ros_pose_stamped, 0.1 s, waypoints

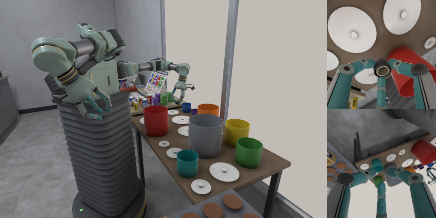R 429 -310 364, 17 47 -87, -14 88 45, 28, tips 0 -22 146, 19 11 147, -19 11 147. L 395 427 186, -11 -26 -96, 73 -68 10, 32, tips 0 25 147, 20 -11 146, -21 -12 146. Base. Camera 921 -722 589, -46 82 -34, 87 48 -3
right_pose: {position: {x: 0.4294, y: -0.3105, z: 0.3643}, orientation: {x: -0.047, y: 0.965, z: 0.239, w: 0.100}}
right_gripper: {position: 0.0279}
right_thumb: {thumb_x: 0.0000, thumb_y: -0.0218, thumb_z: 0.1464}
right_index: {index_x: 0.0190, index_y: 0.0111, index_z: 0.1469}
right_middle: {middle_x: -0.0190, middle_y: 0.0112, middle_z: 0.1469}
left_pose: {position: {x: 0.3945, y: 0.4265, z: 0.1864}, orientation: {x: 0.911, y: 0.388, z: -0.101, w: 0.098}}
left_gripper: {position: 0.0319}
left_thumb: {thumb_x: 0.0000, thumb_y: 0.0246, thumb_z: 0.1467}
left_index: {index_x: 0.0200, index_y: -0.0114, index_z: 0.1462}
left_middle: {middle_x: -0.0211, middle_y: -0.0120, middle_z: 0.1463}
base: {forward: 0.0000, left: 0.0000, turn_left: 0.000}

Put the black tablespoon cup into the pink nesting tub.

right_pose: {position: {x: 0.4292, y: -0.3108, z: 0.3639}, orientation: {x: -0.046, y: 0.967, z: 0.233, w: 0.098}}
right_gripper: {position: 0.0285}
right_index: {index_x: 0.0193, index_y: 0.0114, index_z: 0.1470}
right_middle: {middle_x: -0.0193, middle_y: 0.0115, middle_z: 0.1471}
left_pose: {position: {x: 0.4114, y: 0.4472, z: 0.1884}, orientation: {x: 0.866, y: 0.481, z: -0.090, w: 0.106}}
left_gripper: {position: 0.0172}
left_thumb: {thumb_x: 0.0000, thumb_y: 0.0194, thumb_z: 0.1451}
left_index: {index_x: 0.0152, index_y: -0.0086, index_z: 0.1442}
left_middle: {middle_x: -0.0154, middle_y: -0.0091, middle_z: 0.1441}
base: {forward: 0.0001, left: -0.0003, turn_left: 0.000}
